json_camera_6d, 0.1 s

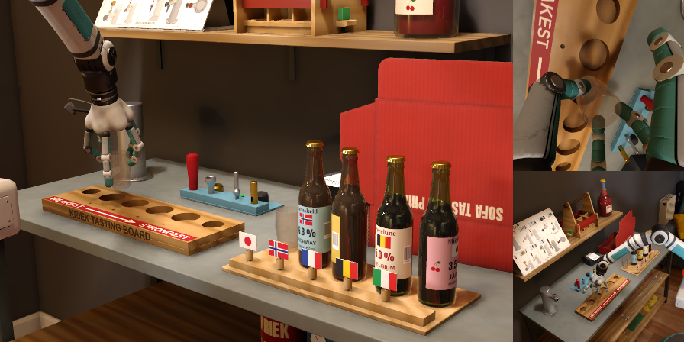R -311 -28 1714, 10 84 53, 97 -21 15, 45, tips 0 -29 146, 90 -29 145, 18 25 146, -18 25 146, -90 -29 145. Camera 510, -2 -97 -24
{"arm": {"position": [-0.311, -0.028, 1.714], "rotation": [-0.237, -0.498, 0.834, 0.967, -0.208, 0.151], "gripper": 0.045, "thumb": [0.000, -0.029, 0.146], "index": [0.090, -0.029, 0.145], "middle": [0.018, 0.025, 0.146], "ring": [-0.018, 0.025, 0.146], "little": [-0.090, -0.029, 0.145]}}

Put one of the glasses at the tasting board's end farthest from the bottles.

{"arm": {"position": [-0.349, -0.036, 1.751], "rotation": [-0.307, -0.500, 0.810, 0.950, -0.219, 0.225], "gripper": 0.030, "thumb": [0.000, -0.016, 0.141], "index": [0.089, -0.029, 0.145], "middle": [0.011, 0.015, 0.142], "ring": [-0.012, 0.016, 0.142], "little": [-0.090, -0.029, 0.145]}}
